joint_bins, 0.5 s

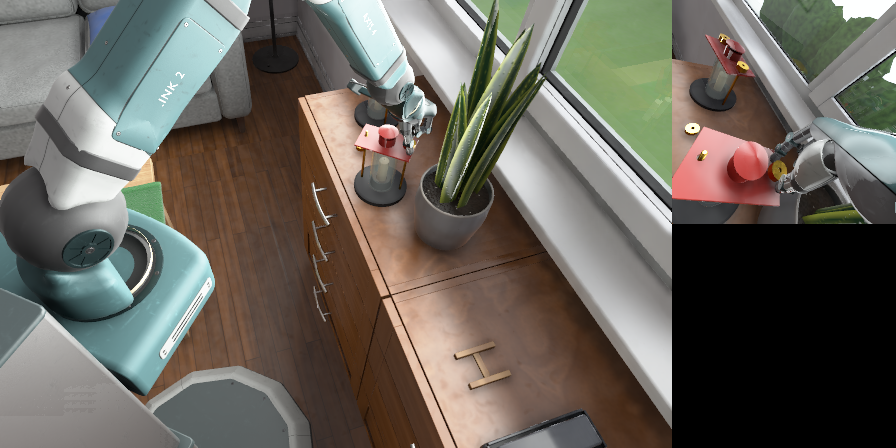R joints 27 43 103 -3 0, 618 -262 162, -1 0 -100, 89 -45 -1, 3, tips 2 33 125, 27 59 126, 7 44 70. Torso joints 763. Base. Camera -90 -353 810, 56 19 -80, 37 -93 3

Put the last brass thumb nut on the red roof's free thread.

128 128 128 128 128 45 137 119 129 119 137 129 128 128 128 128 128 128 128
